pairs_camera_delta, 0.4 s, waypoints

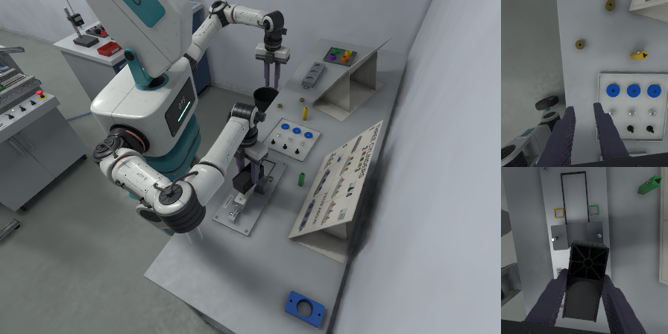R -7 27 898, 3 64 77, 76 49 -43, 49. L 93 -357 1144, 4 63 77, 92 28 -27, 29. Base. Camera 872, -4 -63 -77

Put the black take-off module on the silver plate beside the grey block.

R: position x=+44 y=-76 z=+68 rotation rx=-0.2 ry=-7.5 rz=-10.0 grip=-10 | L: position x=+0 y=+0 z=+0 rotation rx=-0.1 ry=+0.0 rz=+0.0 | base forward=+0 left=+0 turn_left=+0.0
